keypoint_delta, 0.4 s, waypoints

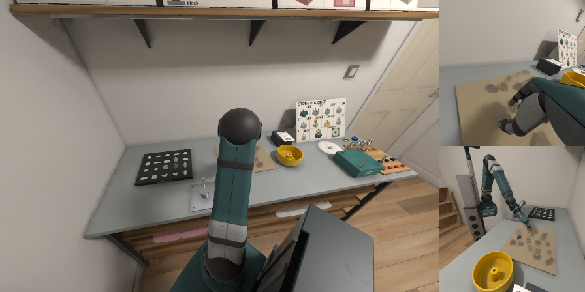R 85 634 672, -35 88 33, 68 0 73, 20, tips 15 22 124, 15 71 125, 6 44 74. Base. Head -51 39. Camera 1443, 0 63 78, 100 0 0

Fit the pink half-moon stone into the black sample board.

R500521501505500504496500495t500505500i500495500m500500500 E500500
